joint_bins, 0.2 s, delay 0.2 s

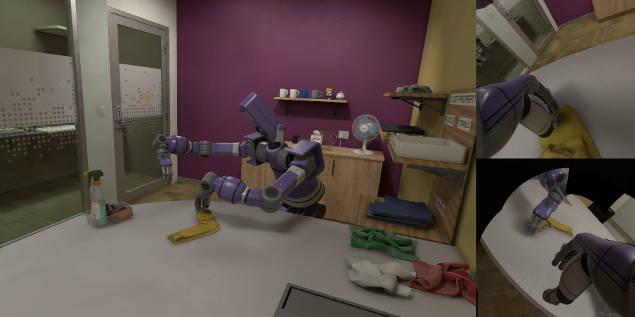R joints 115 53 -59 54 113 -95 -75, 587 -349 133, 1 8 -100, 19 98 9, 46, tips 15 16 125, 21 77 126, 4 78 126, -13 78 122. L joints 101 16 -66 82 88 -75 -44, 515 -75 16, 0 1 -100, 19 98 1, 0, tips 16 -47 118, 20 -61 123, 4 -63 122, -13 -67 122. Torso joints 268. Base. Camera 1229 1098 617, -60 -77 -22, -79 61 4

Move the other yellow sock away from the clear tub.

128 128 128 128 128 128 128 123 128 128 128 128 128 128 128 128 128 128 128 128 126 130 130 129 130 129 126 0 127 131 130 128 127 130 128 128 129 128 130 128 128 128 128 128
